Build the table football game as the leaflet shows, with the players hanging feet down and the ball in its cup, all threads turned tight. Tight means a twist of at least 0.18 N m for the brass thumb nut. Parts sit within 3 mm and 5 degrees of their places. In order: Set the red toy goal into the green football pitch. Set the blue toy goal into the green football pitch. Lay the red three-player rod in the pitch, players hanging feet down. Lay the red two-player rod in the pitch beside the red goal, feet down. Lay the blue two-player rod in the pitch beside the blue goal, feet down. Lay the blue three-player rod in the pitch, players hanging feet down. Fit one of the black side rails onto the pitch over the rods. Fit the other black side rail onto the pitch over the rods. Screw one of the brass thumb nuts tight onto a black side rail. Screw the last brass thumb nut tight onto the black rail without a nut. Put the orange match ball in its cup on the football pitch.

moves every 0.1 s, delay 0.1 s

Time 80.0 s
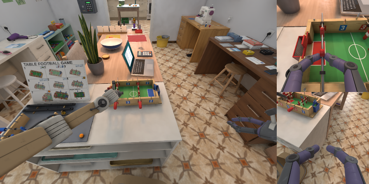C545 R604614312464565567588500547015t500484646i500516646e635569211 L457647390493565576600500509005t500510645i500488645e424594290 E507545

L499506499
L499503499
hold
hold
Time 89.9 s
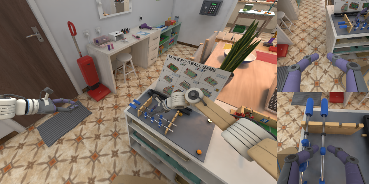C545 R519649352456583534561500579019t500482646i500518646e577584281 L415614336551564557575500434017t500517646i500483646e359562244 E507545

hold
Rt500504500
Rt500504500i500495500
Rt500504500i500495500
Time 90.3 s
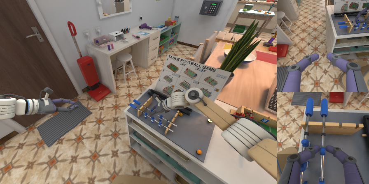C545 R519649352456583534561500579011t500486646i500514647e577584281 L415614336551564557575500434017t500517646i500483646e359562244 E507545

Rt500503499i500494498
Rt500513494i500479489
Rt500522488i500466479
Rt500525485i500464476
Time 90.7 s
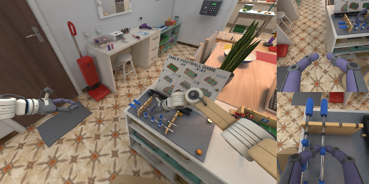C545 R519649352456583534561500579007t500488646i500511646e577584281 L415614336551564557575500434017t500517646i500483646e359562244 E507545

Rt500526485i500464476
Rt500525486
hold
hold
R501491499
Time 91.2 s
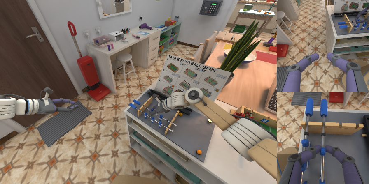C545 R519649352456583534561500579005t500489645i500511646e577584281 L415614336551564557575500434017t500517646i500483646e359562244 E507545

R501483499
R501473498
R501466498
R501463499
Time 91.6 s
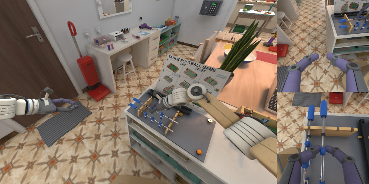C545 R519642352456583535561500579005t500489645i500511646e579583281 L415614336551564557575500433017t500517646i500483646e359562244 E507545

R501465499
R500471499e501484509
R500478498
R501487498
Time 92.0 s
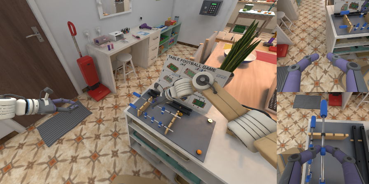C545 R519629352456583535561499579005t500489645i500511646e580578284 L415614336551564557575500433017t500517646i500483646e359562244 E507545

hold
hold
hold
B498498501
B493490505
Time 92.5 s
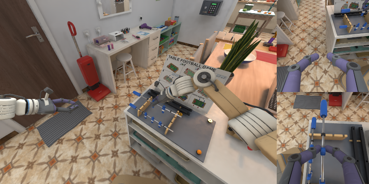C545 R519627352456583534561500579005t500489645i500511646e581576285 L415614336551564557575500434017t500517646i500483646e359562244 E507545

B485480510
B477470515
B471461519
B467455522
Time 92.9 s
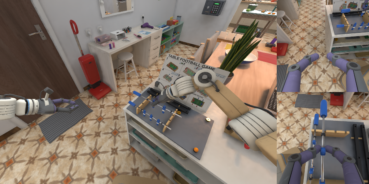C546 R520627352456583534561500579005t500489645i500511646e582577283 L416614335551564557575500433017t500517646i500483646e360562243 E507545

B464450524
B463449525
B465451524
B467455522
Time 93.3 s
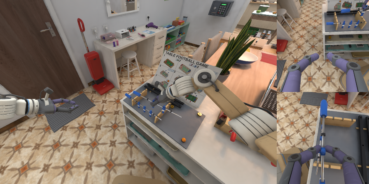C545 R519627352456583534561500579005t500489645i500511646e581576285 L415614336551564557575500433017t500517646i500483646e359562244 E507545

B471461519
B477468515
B485480510
B493490505
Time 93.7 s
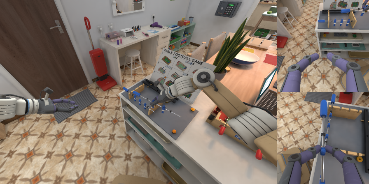C545 R519627353456583534561500579005t500489645i500511646e580576286 L415614336551564557575500434017t500517646i500483646e358562246 E507545

hold
hold
hold
hold
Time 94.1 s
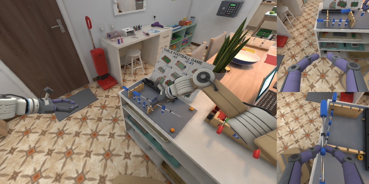C546 R519627353456583534561500579005t500489645i500511646e580576285 L415614336551564557575500434017t500517646i500483646e359562244 E507545

hold
hold
hold
hold
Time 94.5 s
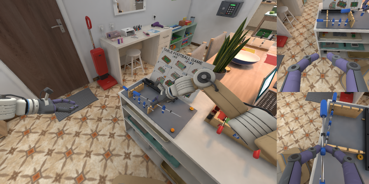C545 R519627352456583534561500579005t500489645i500511646e580576285 L415614336551564557575500434017t500517646i500483646e359562244 E507545

hold
hold
E495500
E475502
E444504
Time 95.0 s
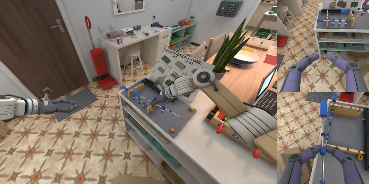C546 R518627353456583534560500580005t500489645i500511646e580576286 L414614335550564558575500434017t500517646i500483646e359562243 E506545

E410506
E383508
E372509
E378508
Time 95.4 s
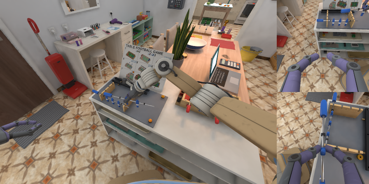C547 R470626351446583515527500596005t500489645i500511646e553576312 L381614297526564572594500467017t500517646i500483646e363562191 E485546

E401507
E434504
hold
hold
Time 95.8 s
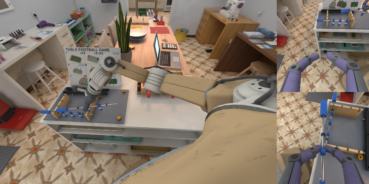C548 R424626331445583493486500599005t500489645i500511646e516575327 L363613245495564576600500507017t500517646i500483646e389561141 E462548

hold
hold
hold
hold
R510498505500501500500
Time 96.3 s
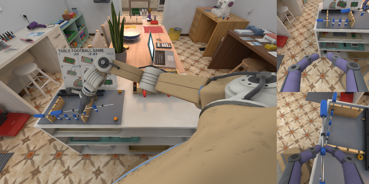C549 R421626329445583491484500599005t500489645i500511646e513575328 L363613241493564576600500509017t500517646i500483646e392561138 E460548

R521498512500502500500
R533498519500503500500
R539497524500503501500
R545498528500504500500
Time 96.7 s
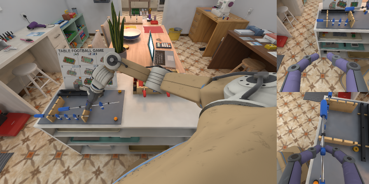C549 R431626335445583493487500599005t500489645i500511646e519577331 L363613241493564576600500509017t500517646i500483646e392561138 E460548

R546498529500505500500e540498517
R547498529500505500500e544491519
R548498529499504500500e544488516
R548497529499504500500
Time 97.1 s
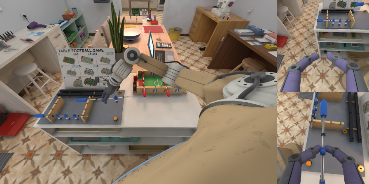C549 R450625347444583497494499600005t500489645i500511646e537577338 L363613241493564576600500509017t500517646i500483646e391561138 E460548

R547497529500504500500
R547498529500504500500
R548498530500505500500
R548498530500507500500
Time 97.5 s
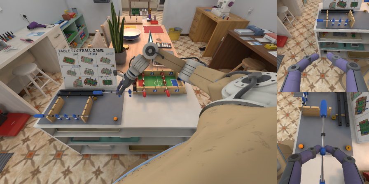C549 R470625360444583500500500600005t500489645i500511646e555575340 L363613241493564576600500509017t500517646i500483646e391561138 E460548

R547498529500508500500
R547498529500510500500
R547497529500512500500
R547497529500515499500
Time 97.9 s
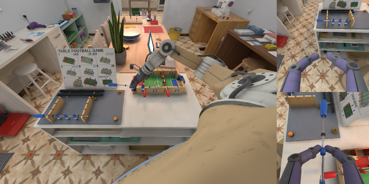C549 R489624373444583508513500599005t500489645i500511646e570571339 L362613241493564576600500509017t500517646i500483646e391561138 E460548

R546497528500517500500
R546498528500518500500
R545498527500519500500
R542498525501519500500
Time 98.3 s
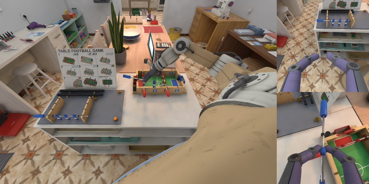C549 R509624386448583520537500593005t500489645i500511646e583567336 L362613241493564576600500509017t500517646i500483646e391561138 E460548

R538498523501519499500
R537497522500520499500
R535497521500520500500
R534498520501519500500
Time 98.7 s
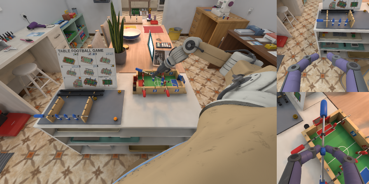C549 R525623397456583534562500579005t500489645i500511646e591563333 L362613241493564576600500509017t500517646i500483646e391561138 E460548

R534498520501519500500
R534498521500519500500e502506496
R532497521500519500500e496515497
R534498520500520500500e494517498
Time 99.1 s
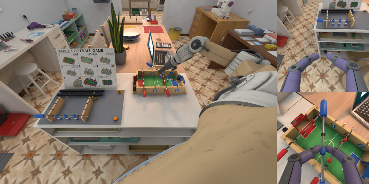C549 R539623406467583545581500559005t500489645i500511646e594561331 L362613241493564576600500509017t500517646i500483646e391561138 E460548

R534498520501520499500e493514500
R533499519501519499500e492510502
R533498520500519500500e490507504
R533498521500519500500e488508505
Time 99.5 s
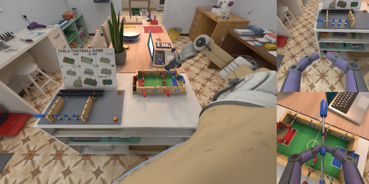C549 R554623415481583553594500534005t500489645i500511646e591567330 L362613241493564576600500509017t500517646i500483646e391561138 E460548

R531501520501519499500e485510506
R526507517501516499500e485512504
R521512513501513499500e485513503
R514519508501508499500e487515500
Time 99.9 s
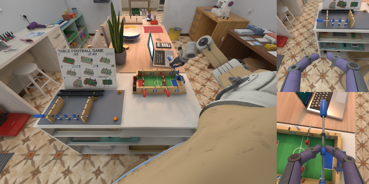C549 R566625424495583555600500509005t500489645i500511646e586570332 L362613241493564576600500509017t500517646i500483646e391561138 E460548

R508523505501505499500e489515498
R503525502e490515497
R500525500e491513497
R499524499501500500500
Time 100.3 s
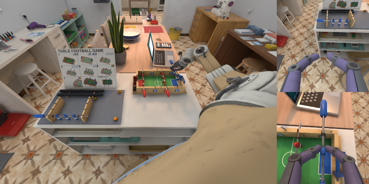C549 R570636426499583556600500503005t500489645i500511646e582576331 L362613241493564576600500509017t500517646i500483646e391561138 E460548

R500521498
R500512499
R500503499
hold
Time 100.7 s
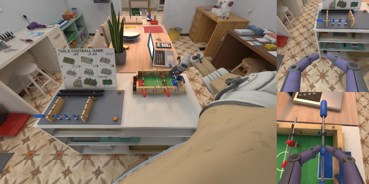C549 R570644426499583556600500502005t500489645i500511646e579580331 L362613241493564576600500509017t500517646i500483646e391561138 E460548

hold
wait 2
R499498499
hold
hold
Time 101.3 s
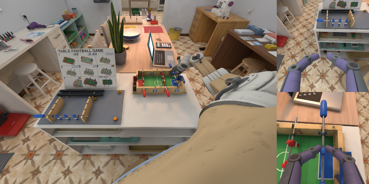C549 R569644426499583556600500503005t500489645i500511646e579580331 L362613241493564576600500509017t500517646i500483646e391561138 E460548

R500497498
hold
hold
R500499499500501500500
R499500498500502500500
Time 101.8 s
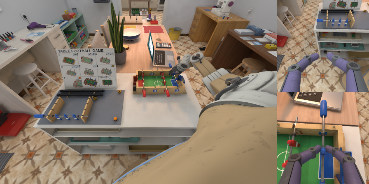C549 R569644426499583556600500503005t500489645i500511646e579580330 L362613241493564576600500509017t500517646i500483646e391561138 E460548

R499501498
R500502499
R500503499
R500506498
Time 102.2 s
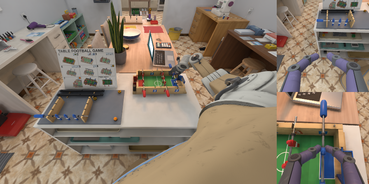C549 R569645426500583556600500501005t500489645i500511646e579580330 L362613241493564576600500509017t500517646i500483646e391561138 E460548

R501507499
R500506499
hold
hold
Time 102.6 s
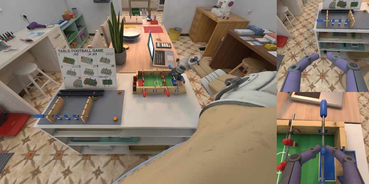C549 R569648426500583556600500501005t500489645i500511646e577581330 L362613241493564576600500509017t500517646i500483646e391561138 E460548

R501499499
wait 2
Rt500519491i500471484
Rt500507498i500489496
Rt500499500i500501500
Rt500497500i500503500
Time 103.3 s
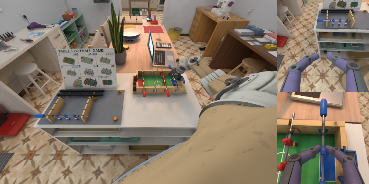C549 R569648426500583556600500501006t500488645i500511646e577581331 L362613241493564576600500509017t500517646i500483646e391561138 E460548

Rt500497499
Ri500502500
hold
Rt500501500
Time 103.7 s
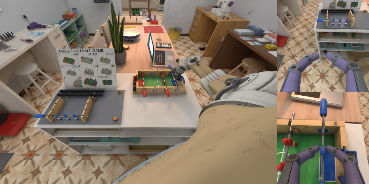C549 R569648426500583556600499501012t500485645i500514646e577581331 L362613241493564576600500509017t500517646i500483646e391561138 E460548

R500497499t500501500i500502500
R500490499
R500481499i500502500
R500472499t500498501
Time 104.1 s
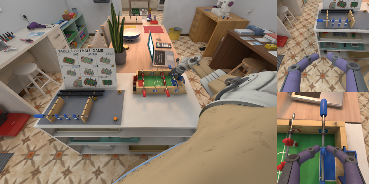C549 R569647426500583556600499501013t500486645i500515646e578581330 L362613241493564576600500509017t500517646i500483646e391561138 E460548

R501467499
R501470499t500497501i500501500e502496502
R500476499
R500486499
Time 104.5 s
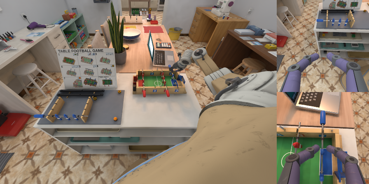C549 R569635426500583556600499501016t500484646i500516646e580579330 L362613241493564576600500509017t500517646i500483646e391561138 E460548

hold
hold
hold
hold
B501501500
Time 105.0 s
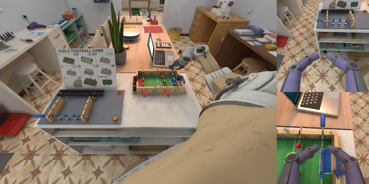C549 R569632426500583556600500501018t500483646i500517646e580578331 L362613241493564576600500509017t500517646i500483646e391561138 E460548

B505506500
B513515500
B522526500
B530535500
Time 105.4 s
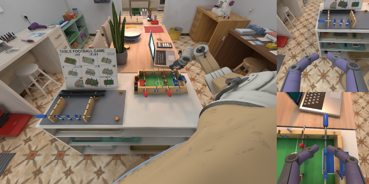C549 R568632426500583556600500501018t500483646i500517646e580578331 L361612241492564576600500510017t500517646i500483646e391561138 E460548

R497497498 B536542500
B540547500
B541548500
B538544500
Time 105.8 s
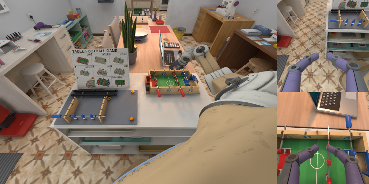C549 R569632426500583556600499501018t500483646i500517646e584579331 L362613241493564576600500510017t500517646i500483646e394561138 E460548

B534540500
B528533500
B521524500
B511512500
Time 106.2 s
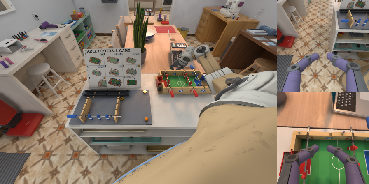C549 R570632426500583556600499501018t500483646i500517646e584579331 L363613241493564576600500509017t500517646i500483646e394561138 E460548

hold
hold
hold
hold
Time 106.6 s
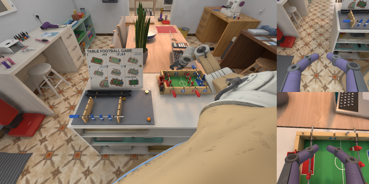C549 R569632426500583556600500501018t500483646i500517646e580578330 L363613241493564576600500509017t500517646i500483646e391561138 E460548

hold
hold
hold
hold
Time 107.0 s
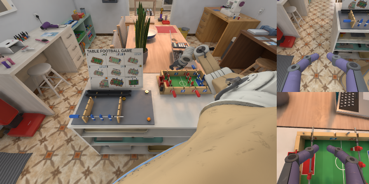C549 R569632426500583556600499501018t500483646i500517646e581578331 L362613241493564576600500509017t500517646i500483646e391561138 E460548

hold
hold
R492499493501497500500
R482499486501494500500e498516490
R471500478501491500500e493526484
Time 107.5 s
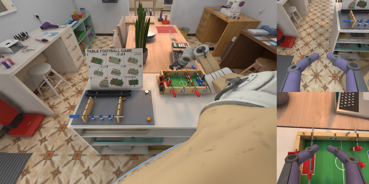C549 R568632425499583556600500502018t500483646i500517646e581579330 L362613241493564576600500509017t500517646i500483646e391561138 E460548

R464500474502488501500e492527482
R459500470503486501500e495523481
R457500469503486500500
R455501468502485501500
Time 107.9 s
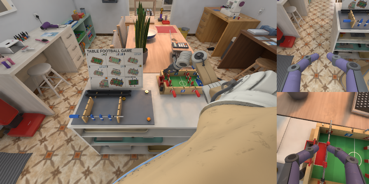C549 R553632415490581558598500518018t500483646i500517646e579590322 L362613241493564576600500509017t500517646i500483646e391561138 E460548

R455502468502485501500
R456501469502485502500
R455501469502485502500
R456501469502485502500e494509491
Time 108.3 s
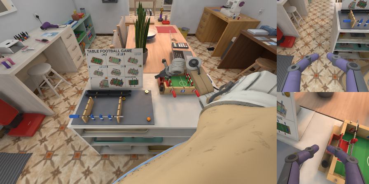C549 R534633402477578557592499539018t500483646i500517646e576597316 L362613241493564576600500509017t500517646i500483646e391561138 E460548

R456501469502485502500
R456501469502484502500
R457501470502485502500
R457501470501485502500
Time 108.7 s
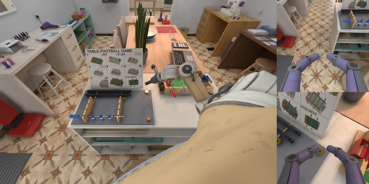C549 R515634388463576553582499558018t500483646i500517646e573601311 L362613241493564576600500509017t500517646i500483646e391561138 E460548

R456501469501485502500
R456500469502485502500
R457501470502485503500
R456501469501485503500
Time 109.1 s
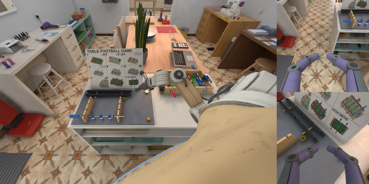C549 R496635375451574546568499574018t500483646i500517646e567605308 L362613241493564576600500509017t500517646i500483646e391561138 E460548

R457501470501485503500
R457500470501485503500
R458501470501485503500
R458501470501485503500
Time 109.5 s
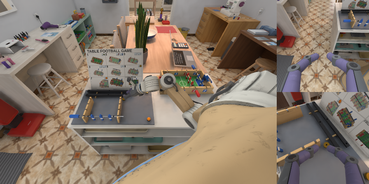C548 R476636362439571535550500587018t500483646i500517646e559607306 L362613241493564576600500509017t500517646i500483646e391561138 E460548

R457501470501486503500
R456500470501485503500
R456500470501485503500
R458501471500486503500
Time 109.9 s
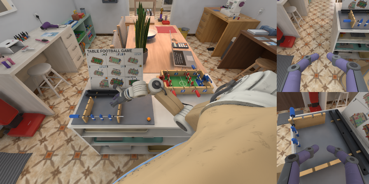C548 R457637349430568522530500596018t500483646i500517646e550609305 L362613241493564576600500509017t500517646i500483646e391561138 E460548

R458501471500486503500
R460501473500486503500
R465501475500488502500
R474502481500491502500
